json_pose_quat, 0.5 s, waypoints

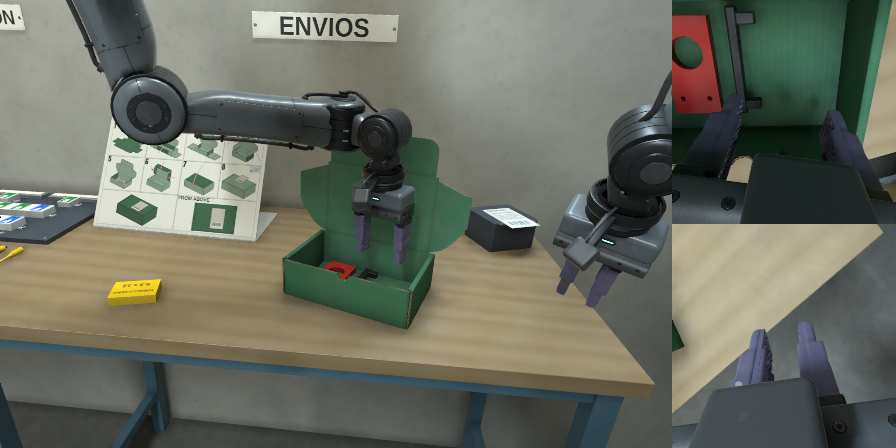R 332 -331 160, 34 13 -93, -1 -99 -14, 24. L 368 -21 105, 8 0 -100, -3 -100 0, 65. Base. Camera -241 -344 435, 76 53 -38, 58 -81 3
{"right": {"position": [0.332, -0.331, 0.160], "rotation": [0.069, -0.982, 0.019, -0.174], "gripper": 0.024}, "left": {"position": [0.368, -0.021, 0.105], "rotation": [0.001, 0.999, -0.015, 0.042], "gripper": 0.065}, "base": [0.000, 0.000, 0.000]}

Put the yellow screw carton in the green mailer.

{"left": {"position": [0.349, 0.067, 0.108], "rotation": [0.004, 0.996, -0.081, 0.042], "gripper": 0.071}}
